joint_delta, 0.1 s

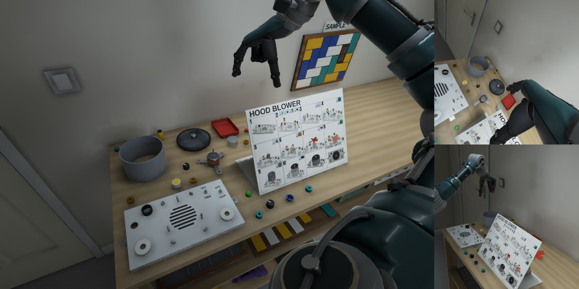R joints 48 105 -19 95 105 -82 -3, 392 -500 1287, -2 -1 -100, 100 6 -2, 96, tips 15 -12 123, 23 106 124, 6 106 125, -10 40 67, -21 39 59. Torso joints 762. Base. Head -46 40. Camera 109 -68 1493, 53 -55 -64, -72 -69 0

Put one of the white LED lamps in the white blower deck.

R483427511514440503501500t500500500i500500500m500500500r500500500l500500500 B500500500
